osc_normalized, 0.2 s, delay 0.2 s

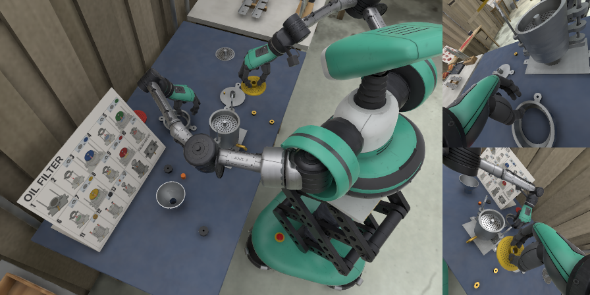R 406 51 1018, -1 1 -100, 69 72 0, 17, tips 15 31 124, 24 61 125, 6 64 125, -10 42 56, -22 42 51. L 584 207 841, 0 0 -100, 43 90 0, 25, tips 15 -27 124, 24 -67 125, 6 -67 125, -10 -40 66, -22 -39 59. Base. Camera -40 643 1810, 37 -37 -85, -71 -71 -1

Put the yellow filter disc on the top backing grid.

[0.017, 0.294, -0.097, 0.002, -0.003, -0.031, 0.97, 0.005, 0.022, -0.012, -0.001, -0.010, -0.005, 0.001, -0.006, -0.006, 0.000, 0.000, 0.000, 0.000, 0.000, 0.000, 0.000, 0.000, 0.000, 0.000, 0.000, 0.000, 0.48, 0.000, 0.000, 0.000, 0.000, 0.000, 0.000, 0.000, 0.000, 0.000, 0.000, 0.000, 0.000, 0.000, 0.000, 0.000, 0.000, 0.000, 0.000]
